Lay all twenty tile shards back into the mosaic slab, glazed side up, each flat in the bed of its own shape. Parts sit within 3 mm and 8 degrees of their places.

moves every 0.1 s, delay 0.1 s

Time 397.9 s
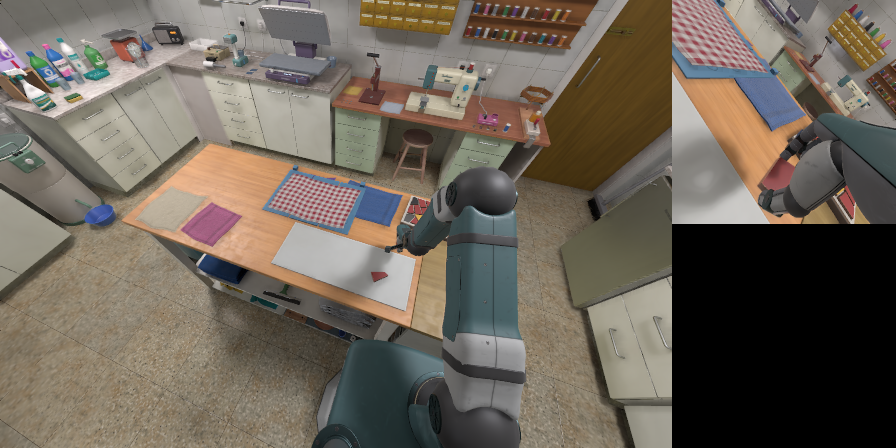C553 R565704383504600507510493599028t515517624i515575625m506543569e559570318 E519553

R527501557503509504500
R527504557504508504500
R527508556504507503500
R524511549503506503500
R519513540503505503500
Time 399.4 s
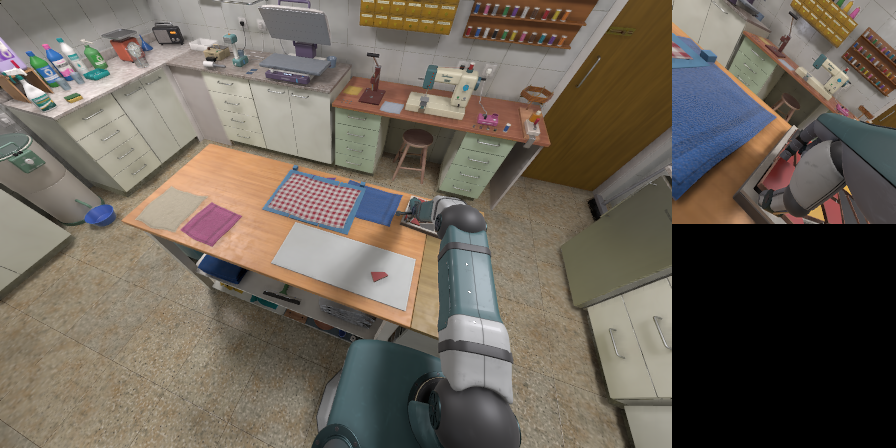C553 R583714425496599515530487595028t515517625i515576626m506543569e567604328 E519553

hold
Rm500500502
R500500500t500502500i500498500m500500501
Rt500501500i500499500m500500499
Rt500499500i500501500m500500499
Rt500497500i500503500
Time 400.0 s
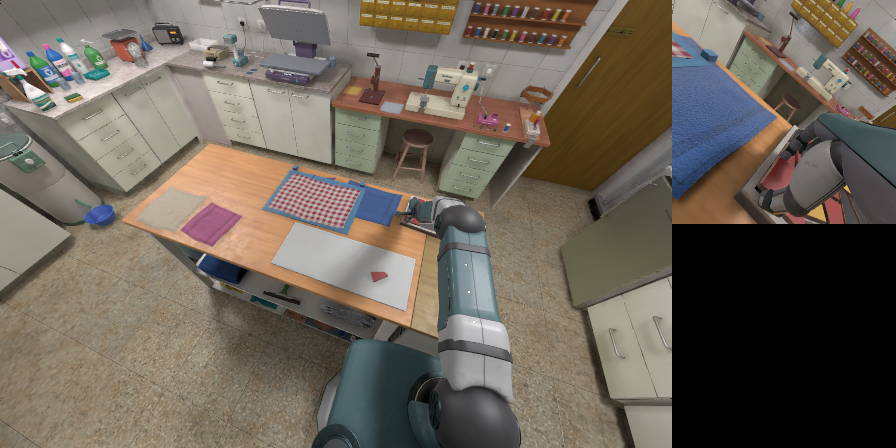C553 R583714425496599515530487595029t515516625i515576626m506543570e567604328 E519553

Rt500496500i500504500
Rt500498500m500500501
Rm500500503
Rm500500504
R500499500t500501500
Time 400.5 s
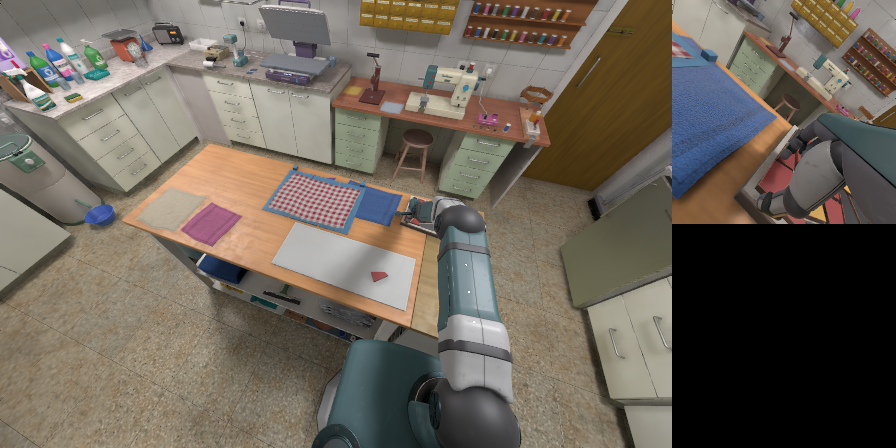C553 R583714425496599515530487595034t515513625i514580626m506543571e567604328 E519553

R500495500i501500500m500500502
R500490500
R500486500
R500485500
R500491500
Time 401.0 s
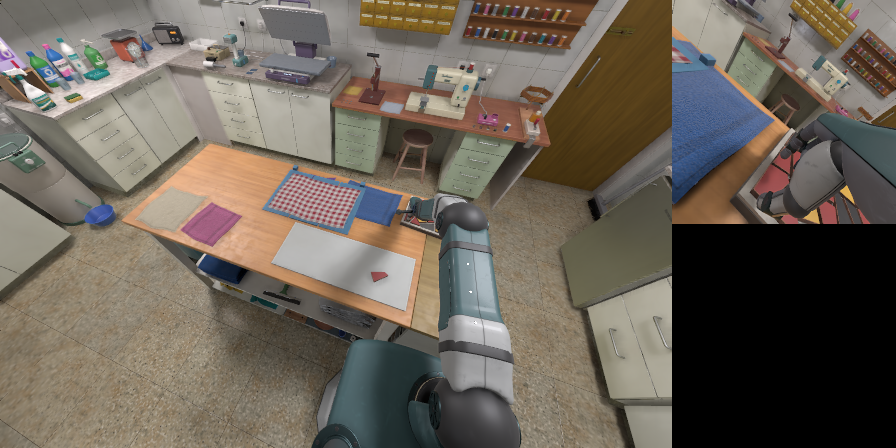C553 R583710425496599515530487595033t515514625i515580626m506543574e567601327 E519553

R500497500
hold
hold
R494498490499500501500t500512500i500488500
R487496479499501502500t500504499i500496499
R480495467500501503500t500503500i500497500
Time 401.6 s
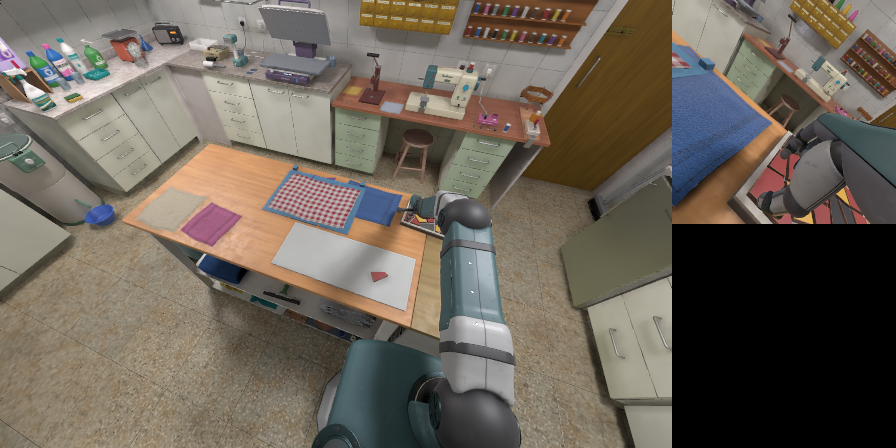C553 R582708423496599514530488595029t515516625i515577626m506543574e567597327 E519553

R474497458499501503500t500504500i500495500
R470498451499501504500t500503500i500496500
R468498448499500504500t500505500i500495500
R467499447498500504500t500503499i500496499
R466500447498500505500t500504499i500495499m500500497
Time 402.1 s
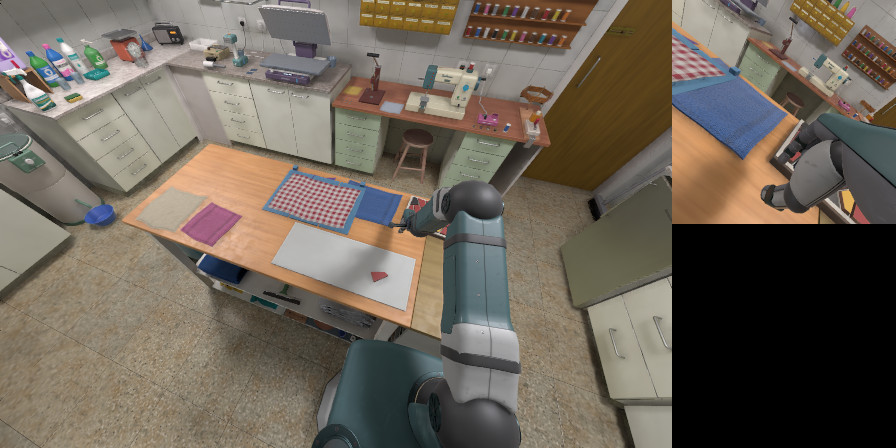C553 R569706401490598514532490594019t515523625i516570626m506543574e562580323 E519553

R466501447499500505500t500502500i500498500m500501500
R466502447499499504500t500502500i500498500m500500499
R466504447498498504500t500498500i500502500m500500502
R467506449498498504500t500499500
R471510456499498504500
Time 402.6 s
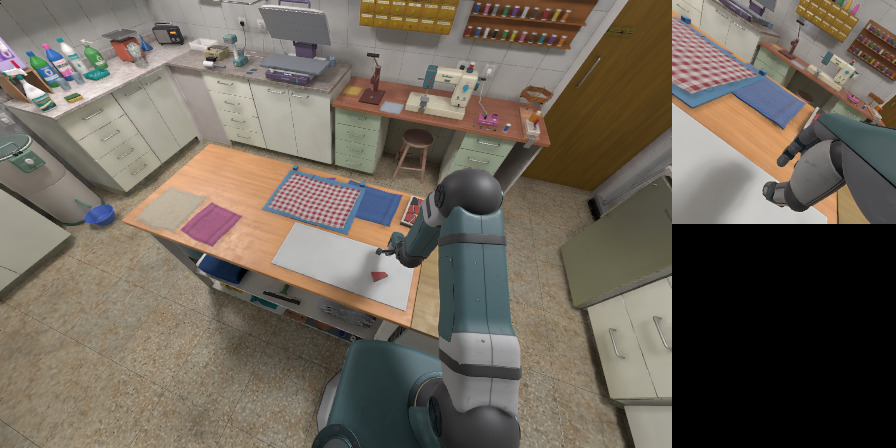C553 R551707372482598512531494595013t516526624i516566625m506543573e554571320 E519553

R476514464499498503500
R483515475499498502500
R489513484
R494508492499499501500
hold
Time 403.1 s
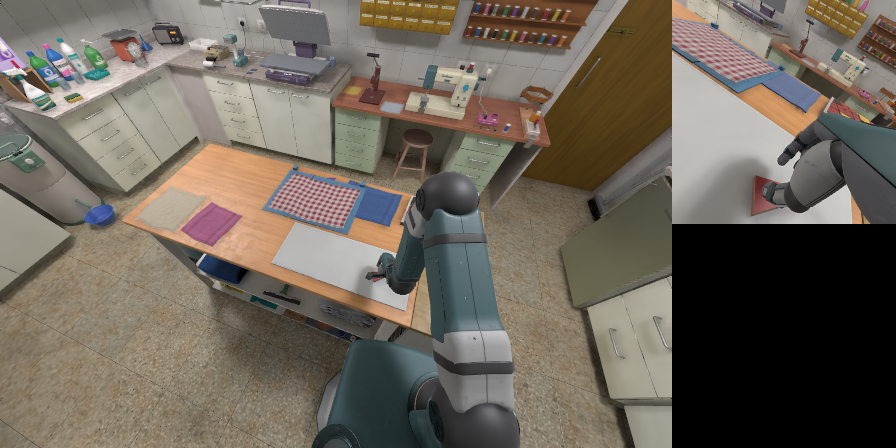C553 R540713354477597510528496596015t515525624i516568625m506543574e548576322 E519553

hold
hold
R493505501500498500500
R488510501500497500500
R490513501
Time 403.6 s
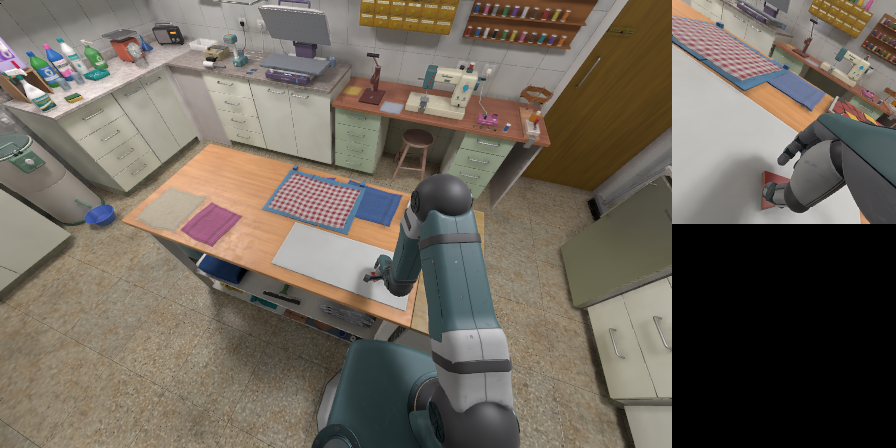C553 R537715354476597509526497597015t515525624i516568625m506543574e546577323 E519553

R496514500500498499500
R500509498499494495500
R502502495498489491500
R502499494499482486500
R501499493500476482500
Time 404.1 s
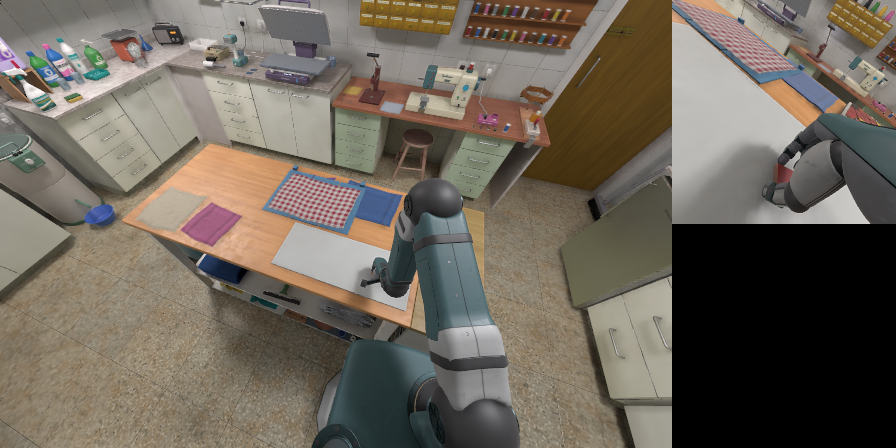C553 R536720353485599505513497599015t516525624i516568625m506543574e544581324 E519553

R501500492501473480500i500501500
R502500491502473479500t500503500i500498500m500500498
R504500491505473479500m500500497
R504501492508473479500m500500497
R504502492510474479500t500502500i500498500m500500497
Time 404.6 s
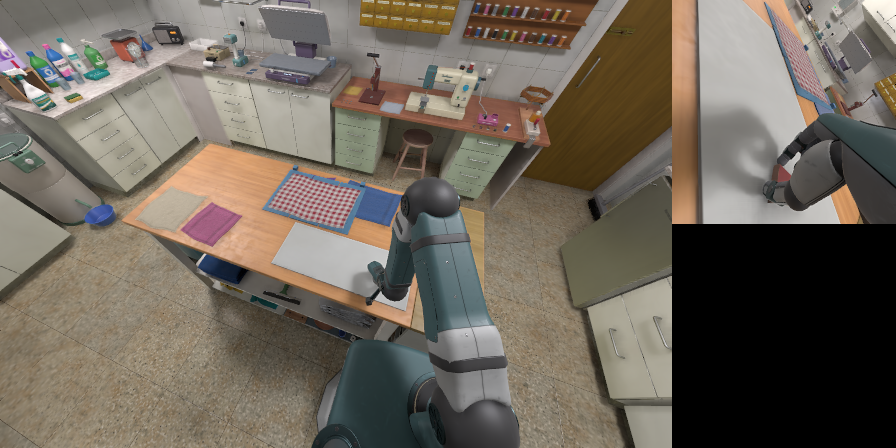C553 R539719349521597512463496593012t516528624i516567625m507544572e542580324 E519553

R505502492513476479500
R505502493515479480500t500499500
R505503494515483482500t499496500i499503500m500500502
R504503496512488487500
R502502497509493491500
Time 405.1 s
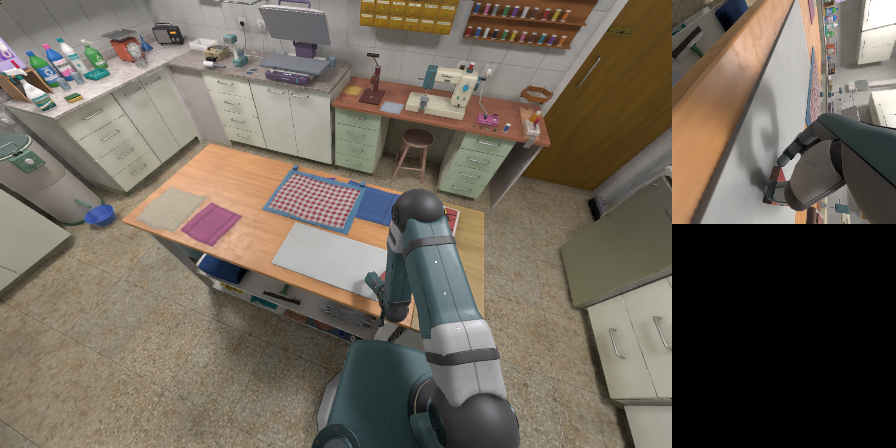C553 R542720346542578546429497570013t515527624i515567625m507543571e540591327 E519553

R500499500502499498500m500500502
R499497501495504504500m500500502
R499490501495504505500
R500484501497503503500
R500488500
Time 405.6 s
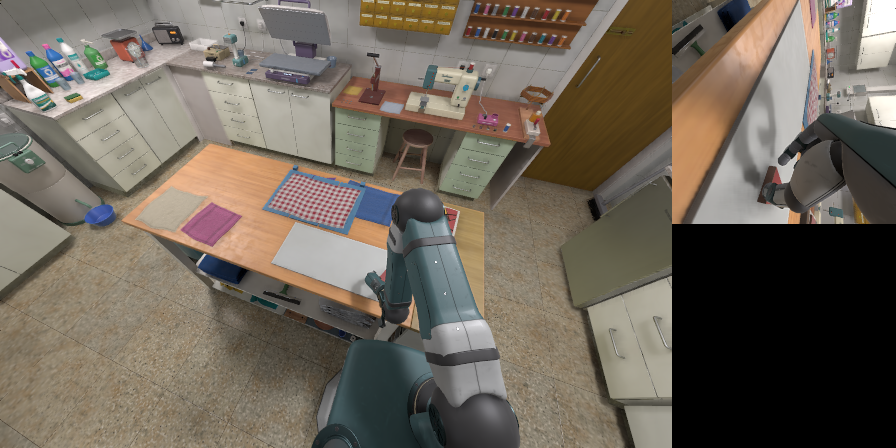C553 R542718346542578547429497570016t515525624i515569625m507543573e540590327 E519553

hold
hold
hold
R502499502495506505500t500489500i500511500
R503498504490512511500
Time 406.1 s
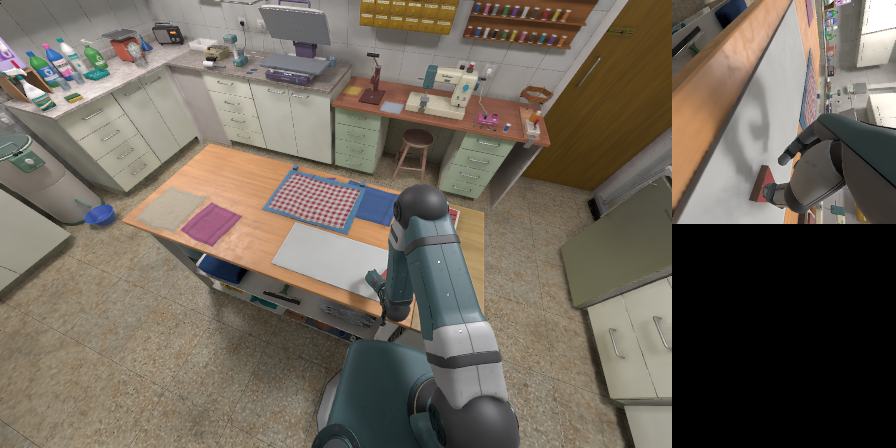C553 R542715346542580544430497572016t515525624i515569625m507543574e540586325 E519553

R505498505487520517500
R507498506486526522500
R509498506488531524500
R510499505491533524500
R510500504494534524500
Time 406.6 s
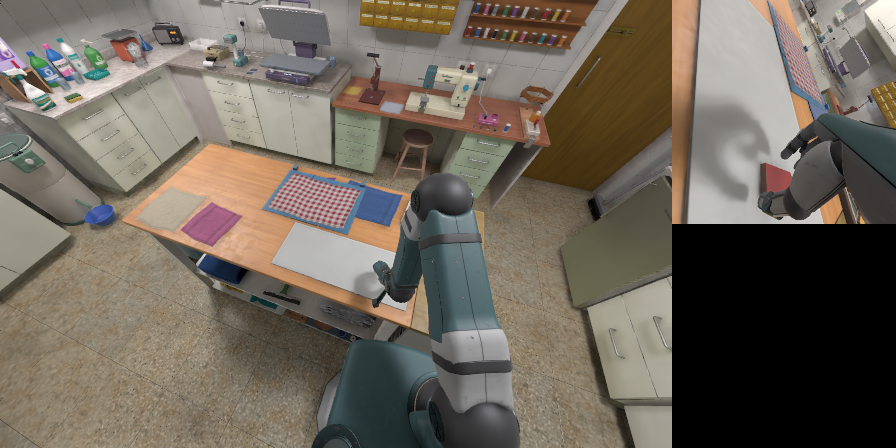C553 R545715348519598510470497595032t515515624i515580625m507544574e546576322 E519553

R510500503497535525500
R511500502501536525500
R511501501505535524500
R510502499507531523500
R508502499509527520500
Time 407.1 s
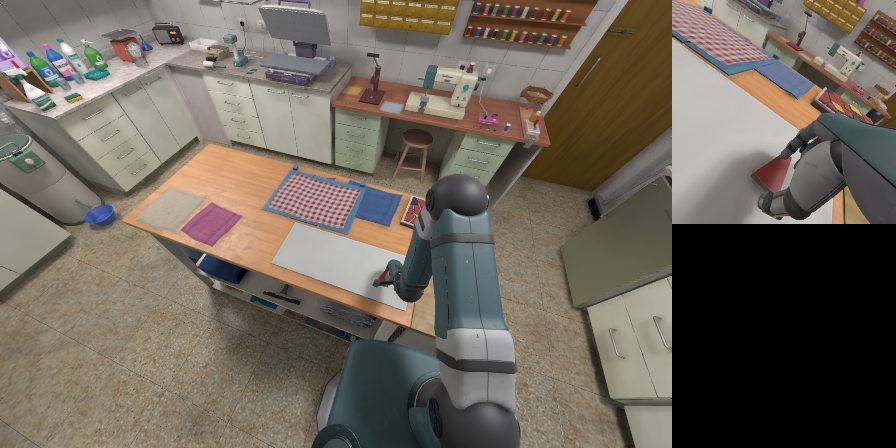C553 R548715349478597511536498593032t515515624i515580625m507544574e553577323 E519553

R506502499508520516500
R505502499507513511500
R503501499504507505500
hold
hold
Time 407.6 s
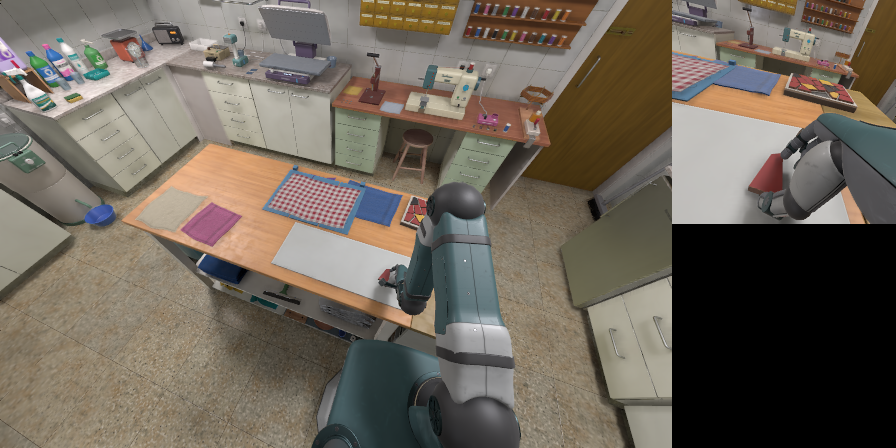C553 R550716349463588529560498580032t515515624i515580625m507544574e556585325 E519553

R503501500502503502500
R506503500504506504500
R505509500503505504500
R503513501
R501508504498497497500
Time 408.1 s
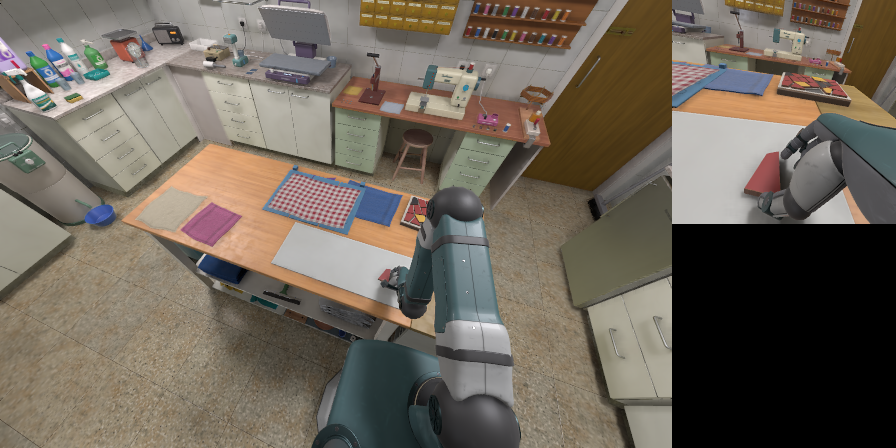C553 R552718350461585535565498576032t515515624i515580625m507544574e558589326 E519553

R499502506494491491500
R498499508490483485500
R497498510489478481500
R495498510490475480500
R494499509492472480500
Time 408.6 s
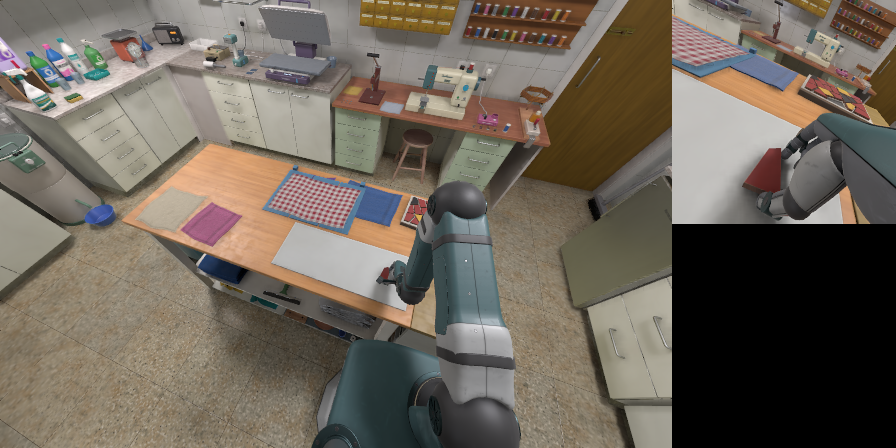C553 R551720353476596514541498591033t515514624i515580625m507544574e556584325 E519553

R493499507495471479500
R492499506498471480500
R491500505500471480500
R490500505501471480500
R490500503504471480500
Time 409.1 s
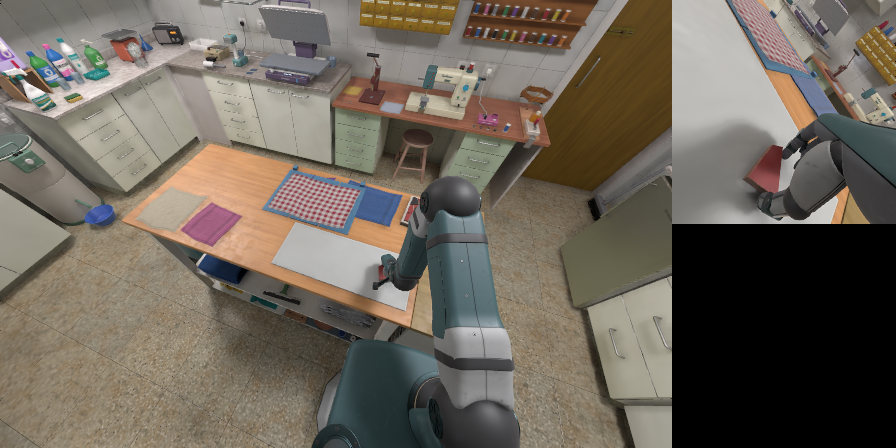C553 R549720356511599504487498599033t515514624i515580625m507544574e551579323 E519553

R490501501507472480500
R490502499510473480500
R491502498512474479500
R492502497513477480500
R494503496514481483500
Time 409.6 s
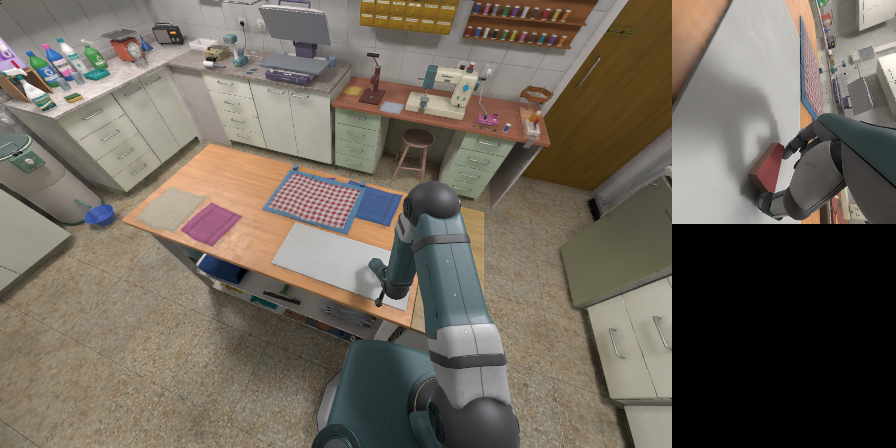C553 R545720357540586532439498580033t515514624i515580625m507544574e545584325 E519553

R496502497512487487500
R497501498509492492500
R499500499502498498500
R501497501496504504500
R502490501495505505500
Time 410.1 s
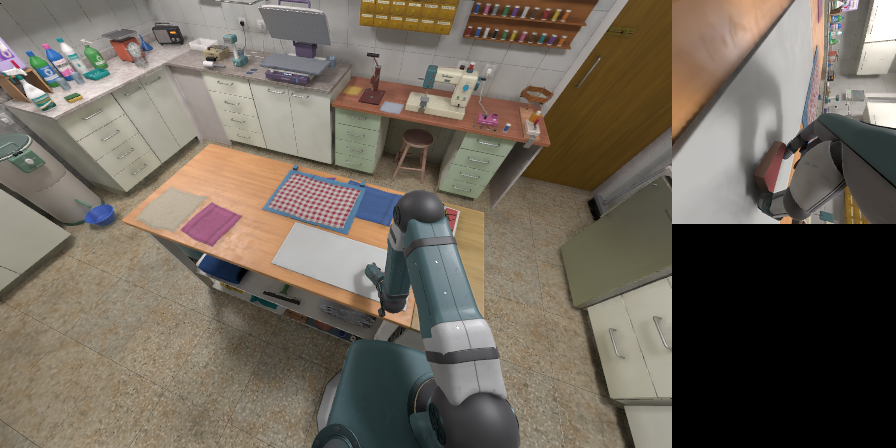C553 R544720357545574550427498568032t515514624i515580625m507544574e542592327 E519553

R501484500497503503500
R500488500
hold
hold
hold
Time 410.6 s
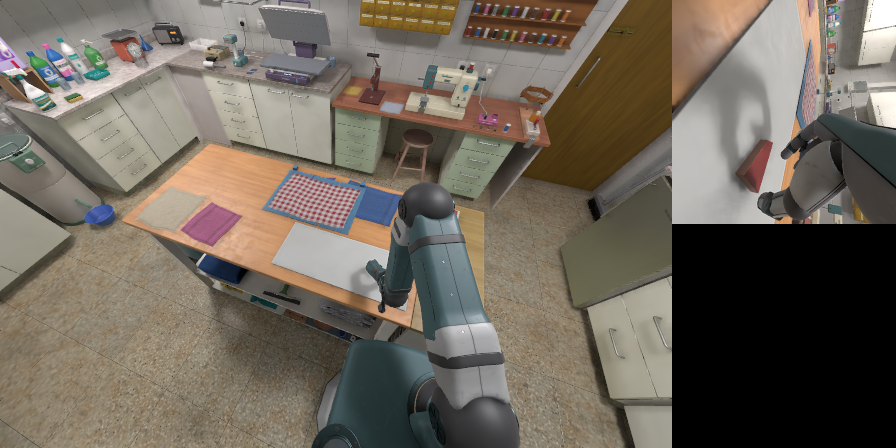C553 R544715357544577546430498571032t515514624i515580625m507544574e542585325 E519553

R501499501494506506500t500503500i500498500
R501498502488514514500t500505500i500496500m500500498
R502498503486522521500t500503500i500498500m499500500
R502498503485529526500t500504500i500497500m500500499
R502498503487534528500t500501500m500500501
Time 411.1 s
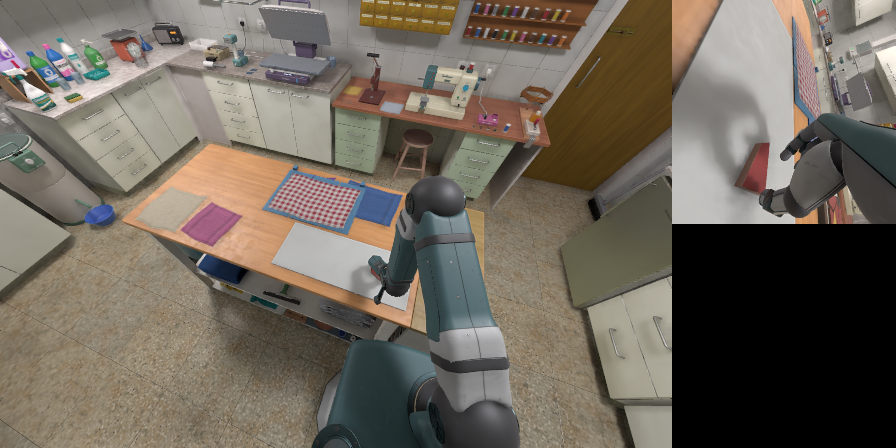C553 R544715357532592522451497587027t515518624i515577625m506544573e544579323 E519553

R503499501491537529500t500503500i500496500m500500499
R504500500496538529500t500498500i500501500m500500501
R504500498500538529500
R504501496505538529500i500502500
R503502495509536529500m500500501
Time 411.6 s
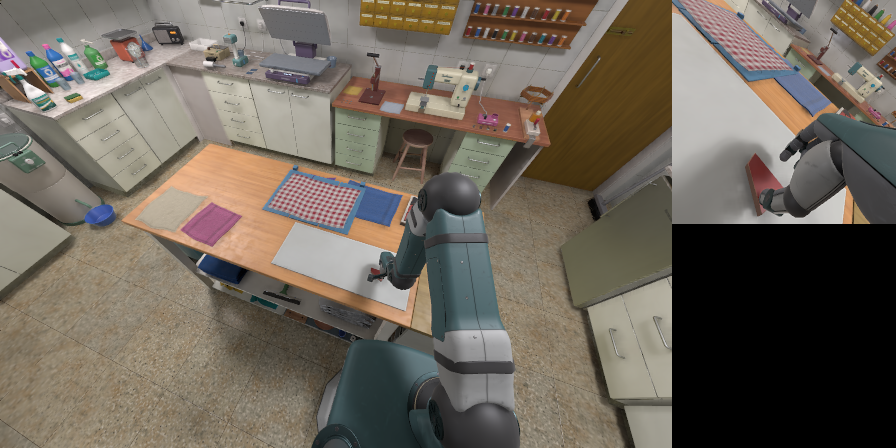C553 R544715356485599506520497598027t515518624i515576625m506544574e549576322 E519553

R503503495513532529500
R503504495515527527500
R502503495515519521500
R501502496512512515500
R501501497507506508500
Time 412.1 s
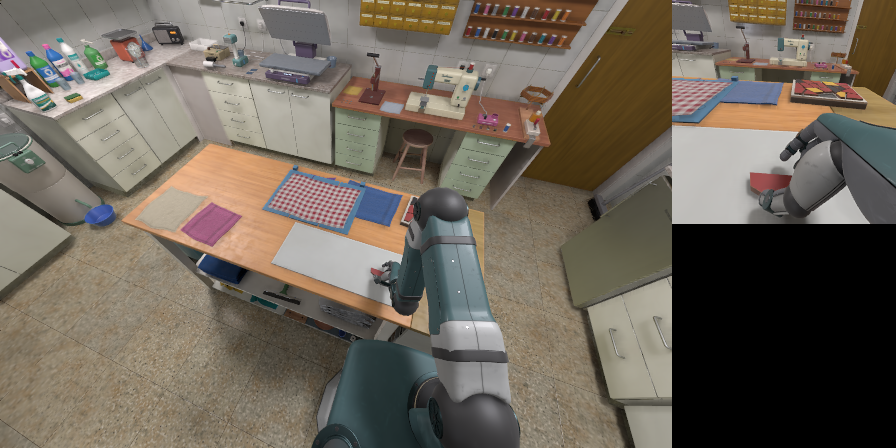C553 R543716355454577543565497576028t515517624i515576625m506543574e552590327 E519553

hold
hold
R500500501500500500500
Rt500505500i500495500
R499500500497498497500
R498500500495495494500
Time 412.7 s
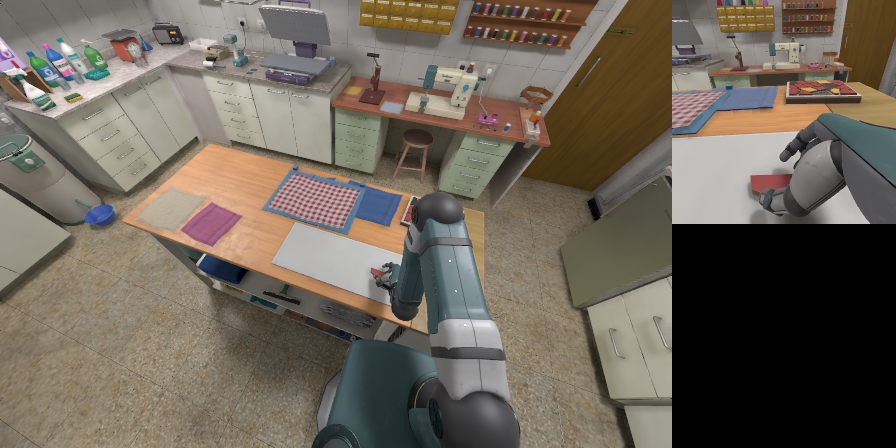C553 R543716355452574547568497573024t515519624i515574625m506543574e552595328 E519553

R497500500493493491500t500504500i500496500
R497501501492491491500i500496500
R498507500494494493500t500503500i500496500
R499511500497497496500t500503500i500496500
R500508500t500503500i500496500
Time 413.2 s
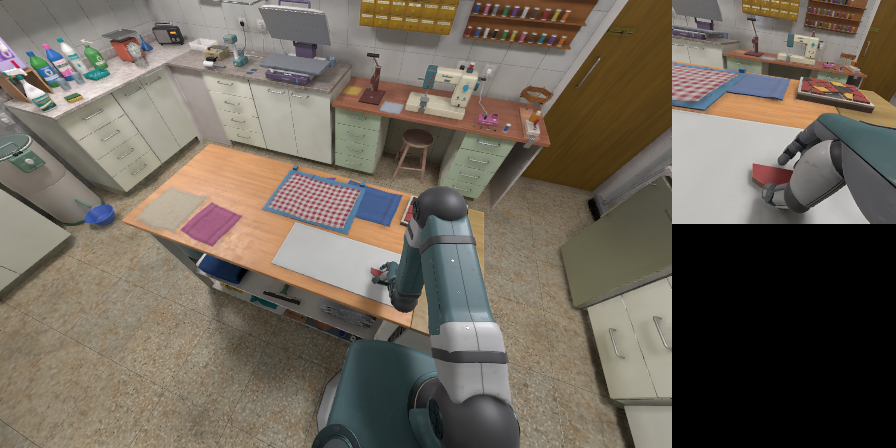C553 R543718354458585533558498581016t515524624i515568625m506543574e551589327 E519553

Rt500501500i500499500
R500501500500500500500t500503499i500497499m500500498
R500501500500499499500m500500497
R500500501497495495500t500504499i501495499m500500497
R499499501494491491500m500500497
R498498502492485486500m500500497
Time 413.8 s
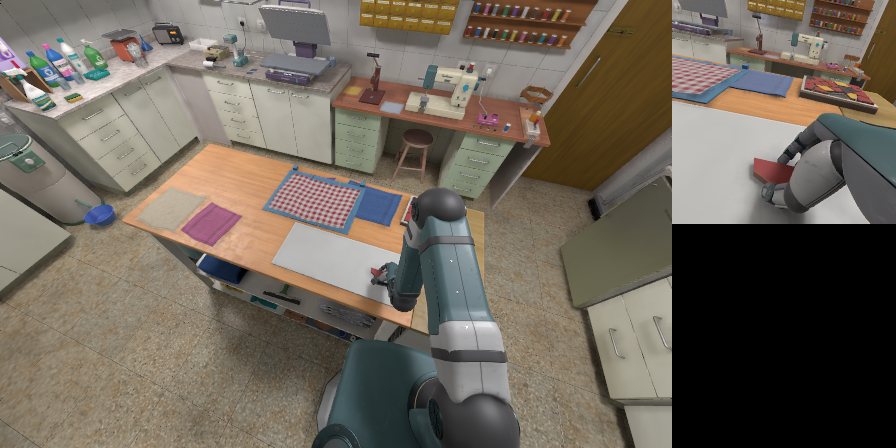C553 R542720354460587529555497584016t516525624i515567625m506544572e551589327 E519553

R497499503492479481500
R497499503493476480500
R496499502494475480500
R496499501496474480500
R496499500498474480500
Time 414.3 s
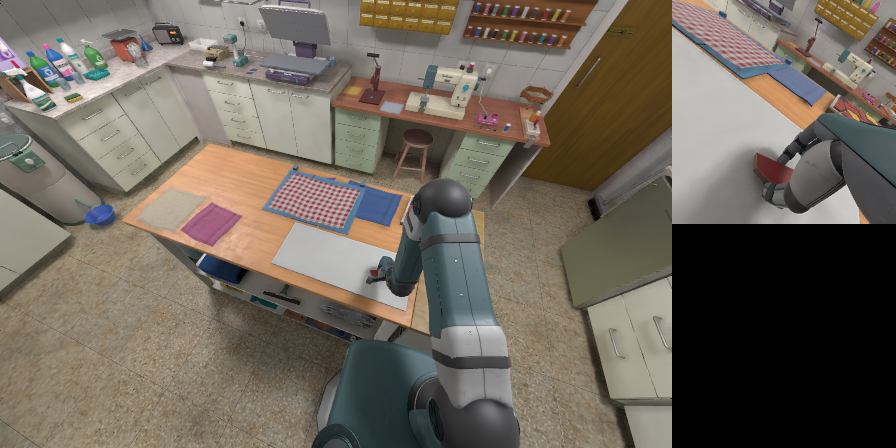C553 R542720355485599506519497598015t516525624i516567625m507544569e548581324 E519553

R496500500501474481500
R496500500502476483500
R497500499503481486500
R498499499503486490500
R499494499502492494500
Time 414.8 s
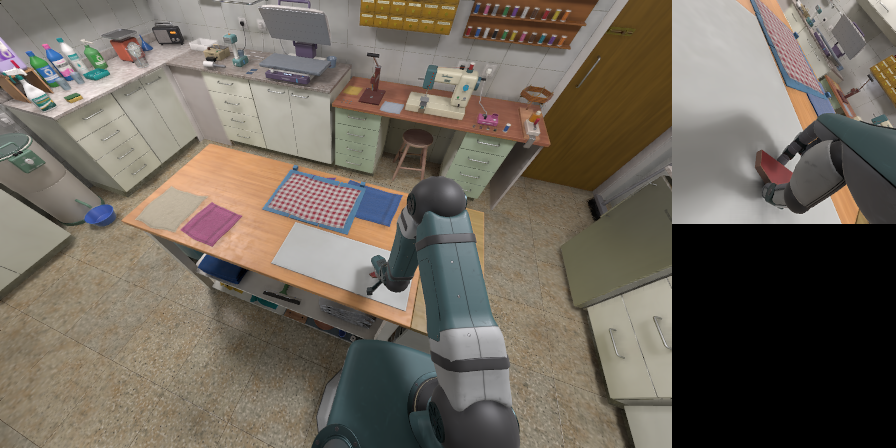C553 R542720355516598507473497596015t515525624i516567625m507544569e545580323 E519553

R500488499
R500486500
R500488500
R500493500
R500497500
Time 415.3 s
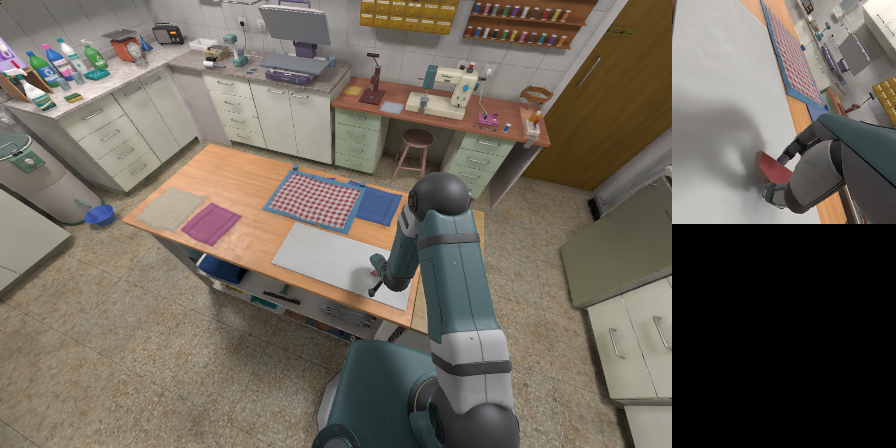C553 R541714355520597511466497594015t515525624i516567625m507544569e544575321 E519553

hold
hold
R506491505500502501500
R513483512500505501500
R525480523501509502500
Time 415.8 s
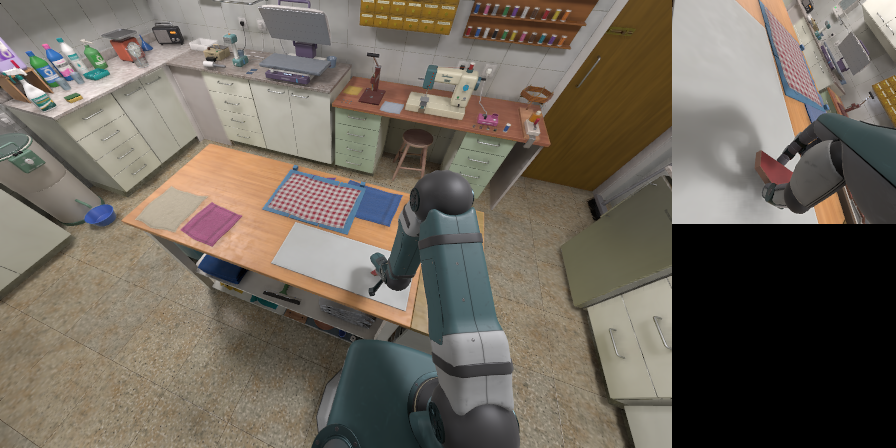C553 R542712355520597510468497595015t515525624i516567625m507544569e545573320 E519553

R536481533502512503500
R544485540502514503500
R548491542502514503500
R549496544502513503500
R549499544503513503500
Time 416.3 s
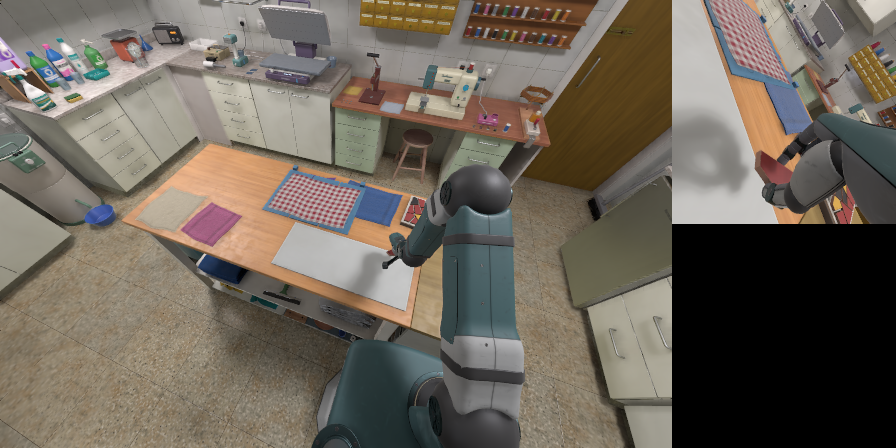C553 R561704373517598509489493599015t515525624i516567625m507544569e557568318 E519553

R550500544503512503500
R550501543504512503500
R549503543504511502500
R548506542504510502500
R543510538504509502500
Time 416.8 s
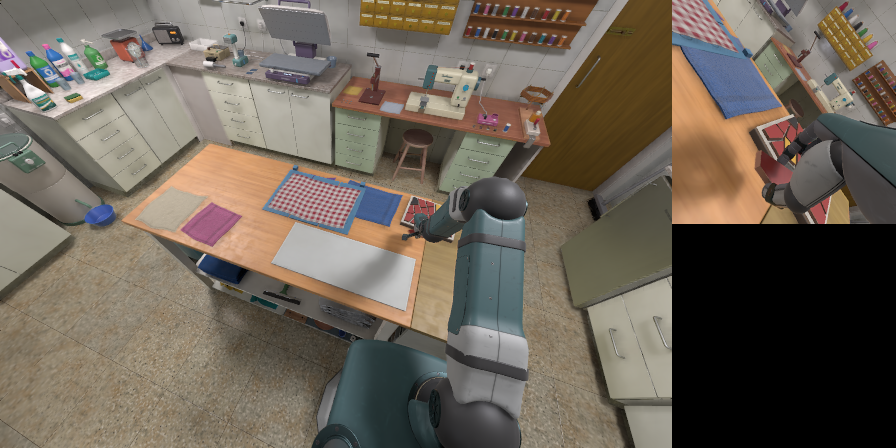C553 R587704397513599510512488599015t515525624i516567625m507544569e569579321 E519553

R536514531503507502500
R525515522502505501500
R515514513
R507509505501501500500
hold
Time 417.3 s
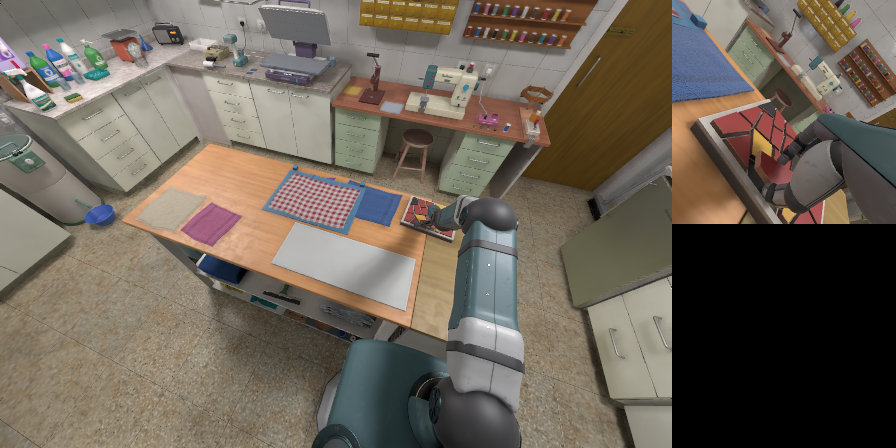C553 R603711412511599512524485596015t515525624i516567625m507544569e576595324 E519553

hold
hold
R501502500501502501500
R501503501501503502500t501503500i500498500
R501506500501502502500
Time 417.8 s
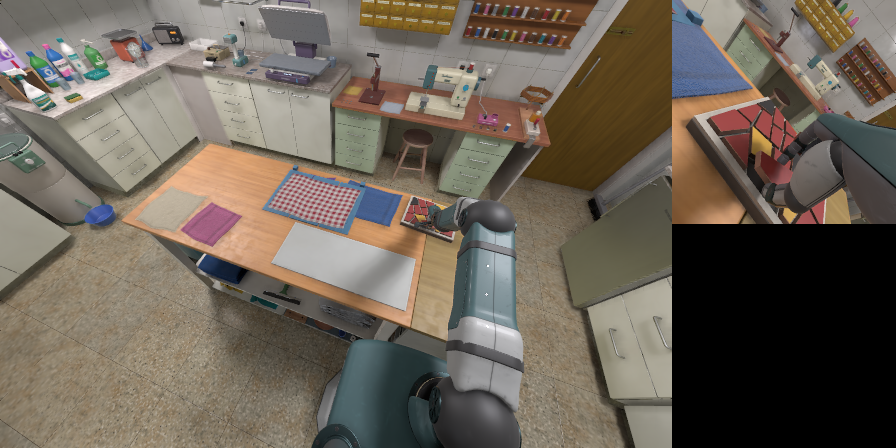C553 R604712413510599513525484595015t515525624i516567625m507544569e577596324 E519553

R501507500t501502500m500500501
R500505500500501501500t500502500
R500501500m500500502
R500500499500500500500
hold
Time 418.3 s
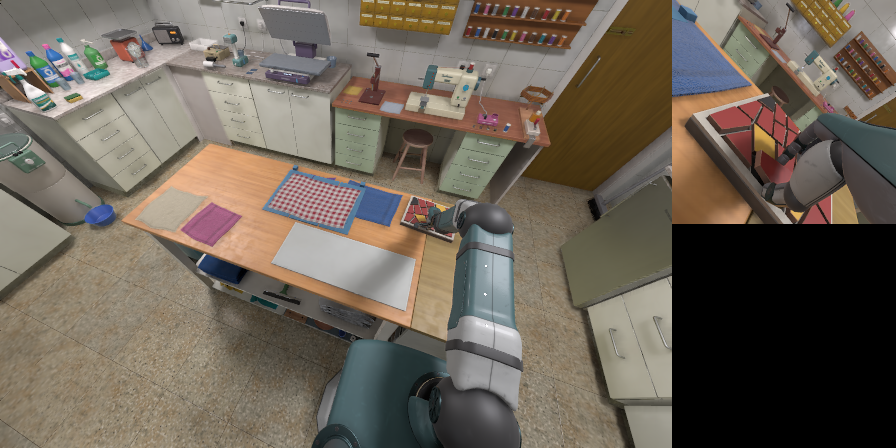C553 R604714413508599514528484595016t516524624i516567626m507543570e577599324 E519553

R500500500t500501500i500499500
hold
Rt500499500i500501500
Rt500497500i500503500
Ri500503500
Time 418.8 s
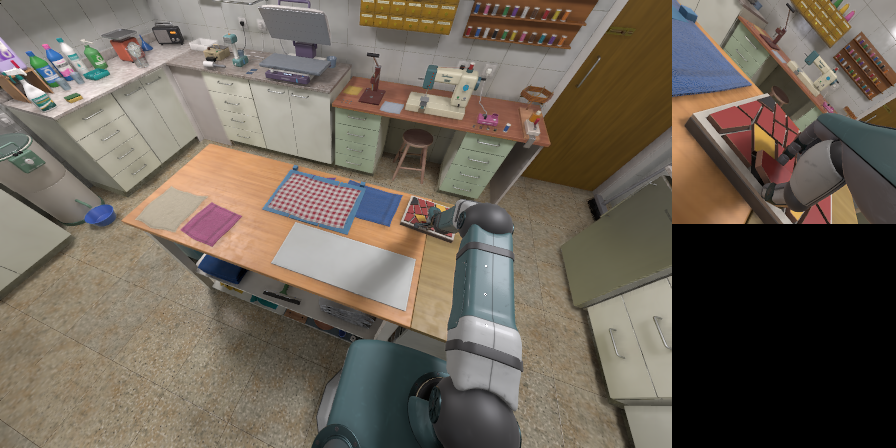C553 R604714413509599514528484595017t516524625i516568626m507543571e577599324 E519553

Ri500503500m500500501
Rt499500500m500500502
Rm500500503
R500499500
R500494500
R500489500
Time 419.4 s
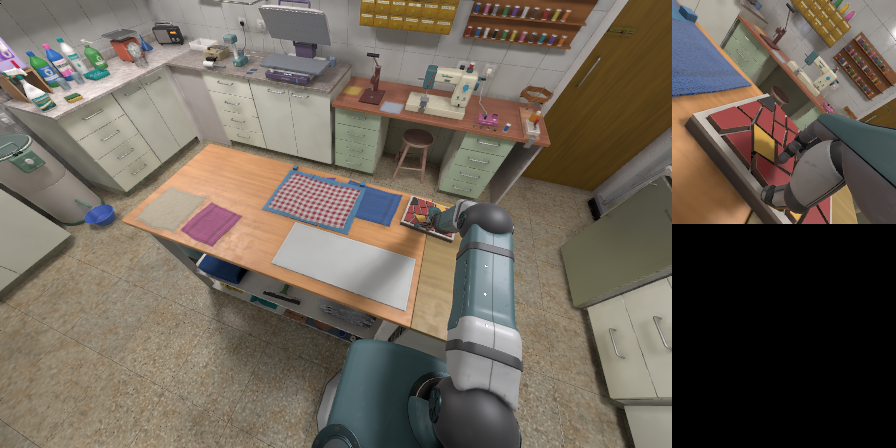C553 R604714413509599514528484595021t515522625i516572626m507543574e577599324 E519553

R500486500
R500486500
R500491500i499500500
R500496500
hold
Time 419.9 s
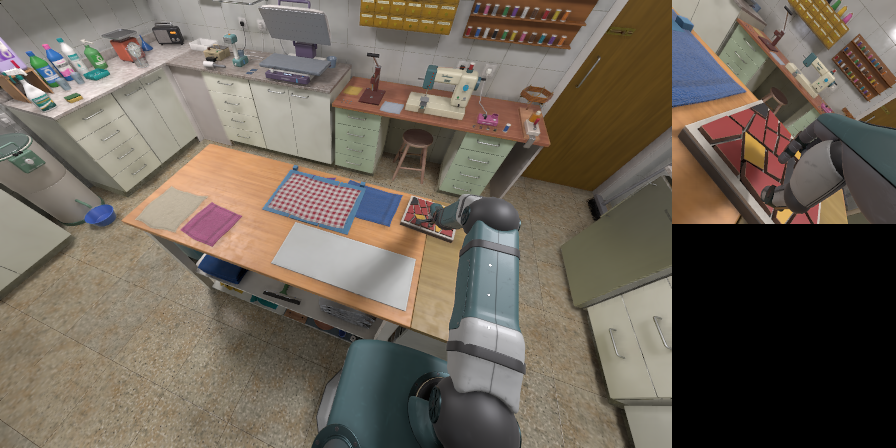C553 R604708413509599514528484595021t515522625i515572626m507543574e577593323 E519553

hold
R501489500t500495500i500504500
R501477500t500487500i500513500
R502464501499500500500
R505455502
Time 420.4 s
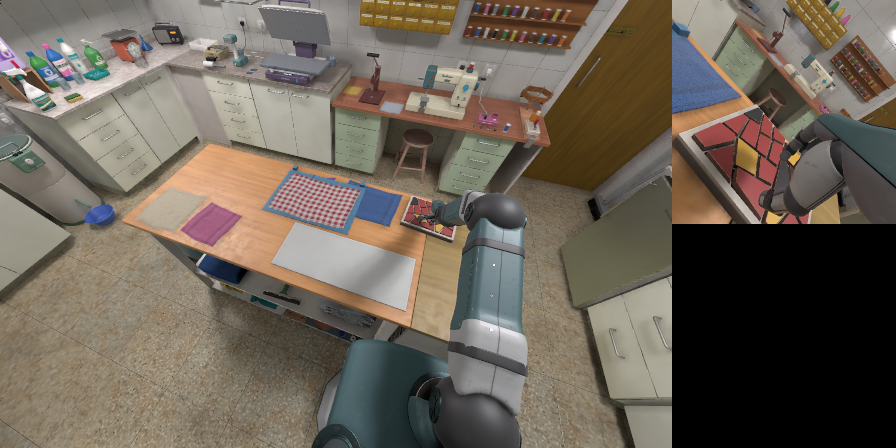C553 R605702413509599514528484595033t515514625i515580626m507543574e576589322 E519553

R508448503497500500500
R512447504496501501500
R523457508492501501500
R534471513489501501500
R539488514488501502500
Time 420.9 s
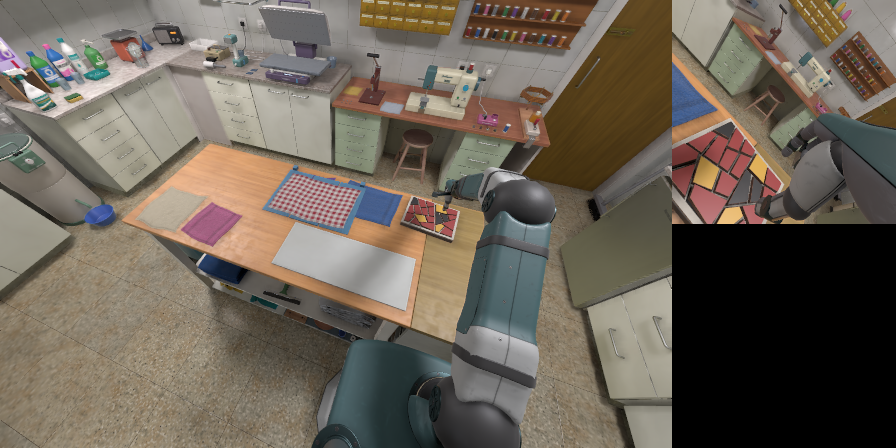C553 R613676416508600505529493595040t515509625i515585626m507543574e577575317 E519553

R536500513489501502500
R528501509492500501500
R518497506495500501500
R510496502
hold
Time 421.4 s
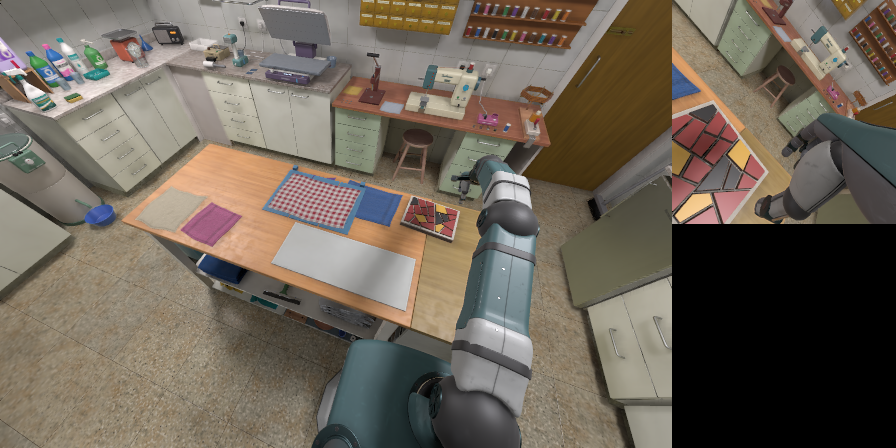C553 R627674420505599489530509595040t515509625i515585626m507543574e584593320 E519553

R501500500500500500500
hold
hold
hold
hold
